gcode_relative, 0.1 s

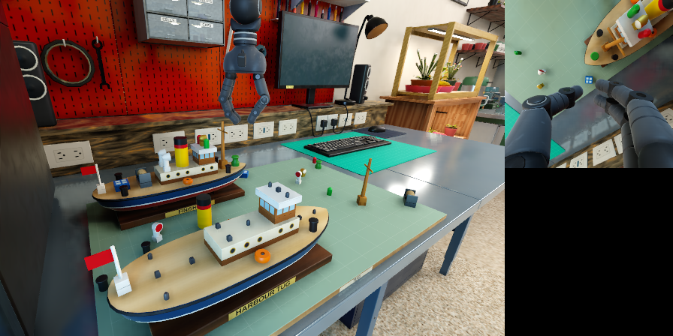R 925 -230 1058, -1 1 -100, 57 82 0, 20, tips 0 -22 177, 15 20 178, -15 20 178. Camera 300 76 1174, 82 -44 -36, -47 -88 3

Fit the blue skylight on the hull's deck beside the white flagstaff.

G91 G1 X4.8 Y-3.3 Z-25.5 A0.0 B0.0 C0.0 S19.4
